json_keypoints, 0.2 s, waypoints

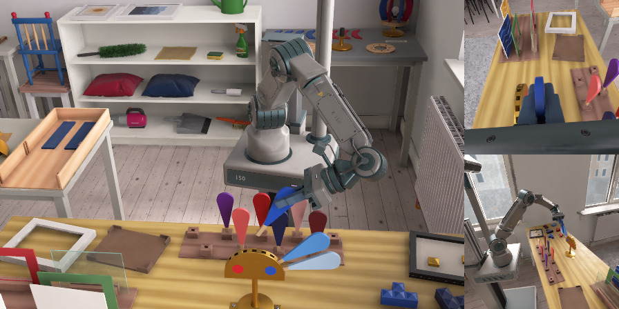R 565 163 301, 18 -86 -48, -98 -20 0, 7. Base. Camera 1543 388 1025, -81 -28 -51, -31 95 -4
{"arm": {"points": [543.9, 265.5, 359.3, 578.3, 165.2, 301.4, 551.9, 159.8, 301.3]}, "base": [0.0, 0.0, 0.000]}

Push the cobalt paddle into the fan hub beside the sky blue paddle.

{"arm": {"points": [582.1, 331.1, 347.7, 614.2, 226.6, 297.3, 594.6, 222.5, 297.1]}, "base": [0.0, 0.0, -0.001]}
